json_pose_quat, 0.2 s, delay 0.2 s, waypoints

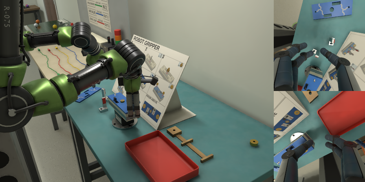R 321 -75 118, 0 0 -100, -36 -93 0, 31, tips 0 -25 145, 12 23 146, -12 23 146. L 253 228 123, -12 10 -99, 90 44 -6, 25, tips 0 11 146, 12 -40 147, -12 -23 147. Base. Camera 88 -821 584, 28 85 -45, 93 -35 -7
{"right": {"position": [0.321, -0.075, 0.118], "rotation": [0.001, -0.983, 0.185, 0.003], "gripper": 0.031, "thumb": [0.000, -0.025, 0.145], "index": [0.012, 0.023, 0.146], "middle": [-0.012, 0.023, 0.146]}, "left": {"position": [0.253, 0.228, 0.123], "rotation": [0.077, -0.530, -0.844, -0.012], "gripper": 0.025, "thumb": [0.000, 0.011, 0.146], "index": [0.012, -0.040, 0.147], "middle": [-0.012, -0.023, 0.147]}, "base": [0.000, 0.000, 0.000]}

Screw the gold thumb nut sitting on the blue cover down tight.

{"right": {"position": [0.305, -0.034, 0.119], "rotation": [-0.012, -0.982, 0.187, 0.000], "gripper": 0.032, "thumb": [0.000, -0.026, 0.145]}, "left": {"position": [0.252, 0.229, 0.123], "rotation": [0.078, -0.526, -0.847, -0.010], "gripper": 0.026, "index": [0.012, -0.041, 0.147], "middle": [-0.012, -0.022, 0.147]}}
